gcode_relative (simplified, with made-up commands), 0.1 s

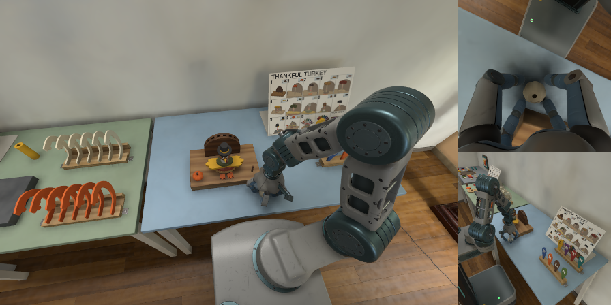R 310 -33 22, 0 0 -100, 35 94 0, 58, tips 0 -39 157, 38 0 158, 0 38 157, -38 0 158. Base. Head -7 54. Camera 12 154 742, 58 -8 -81, -13 -99 0

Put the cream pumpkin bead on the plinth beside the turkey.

G91 G1 X0.0 Y0.0 Z0.0 A0.0 B0.0 C0.0 S52.6
M100 (thumb) 0.0 3.8 -0.8
M100 (index) -6.0 0.0 0.0
M100 (middle) 0.0 -5.1 0.0
M100 (ring) 6.1 0.0 0.1
